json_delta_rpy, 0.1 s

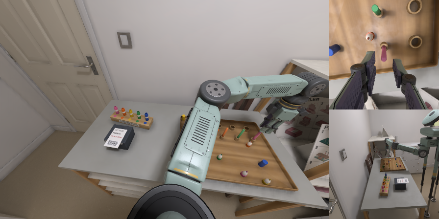R 658 -452 135, 0 0 -100, 99 -16 0, 28. Base. Camera 239 11 580, 73 10 -67, 13 -99 0

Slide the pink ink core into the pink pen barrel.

{"arm": {"position": {"x": -0.3, "y": -0.1, "z": -1.3}}}
